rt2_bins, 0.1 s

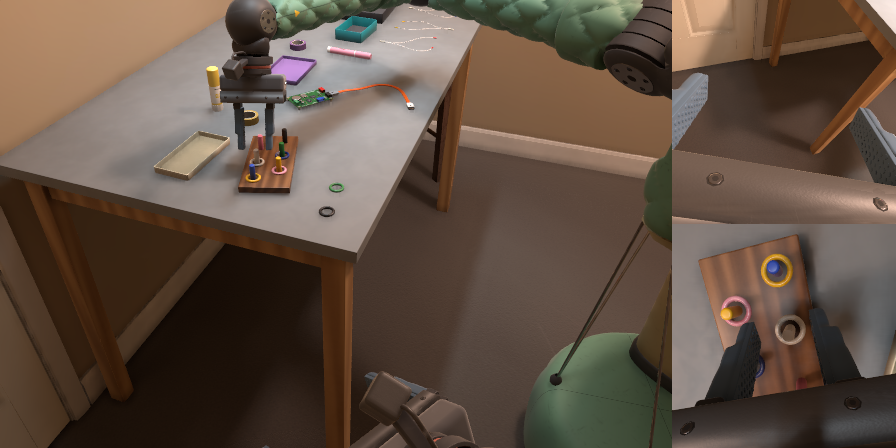R 644 -624 61, 21 28 -94, 79 -61 0, 39. L 891 -34 140, 9 -88 -47, -100 -9 -3, 110. Camera 1052 210 591, -45 -64 -62, -82 58 0

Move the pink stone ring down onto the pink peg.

0 125 136 131 128 128 129 164 128 128 128 128 128 128 0
